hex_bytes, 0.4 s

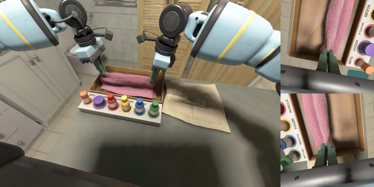R 52 286 334, -20 98 3, 19 1 98, 5. L -163 286 379, 19 98 -5, -20 -1 -98, 4. Base. Head 11 49. Camera 376, 0 75 66, 100 0 0

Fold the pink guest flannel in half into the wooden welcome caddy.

797A489EA74A8157F3FFF7995BC9E48B6810827FFF800800800800800
